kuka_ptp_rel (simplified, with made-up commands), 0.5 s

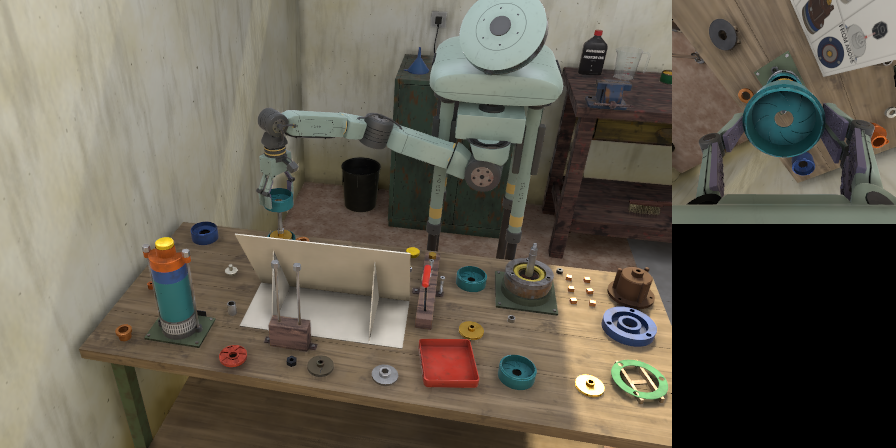R joints 96 105 -82 51 -83 106 -104, 449 -611 247, 0 0 -100, 87 -50 0, 91. Torso joints 618. Base. Camera 1956 -101 1142, -83 -18 -53, -21 98 0

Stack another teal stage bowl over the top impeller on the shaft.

PTP_REL {A1 1.27, A2 -2.11, A3 -0.66, A4 2.91, A5 -0.61, A6 -2.08, A7 1.21}
GRIP(86.0)
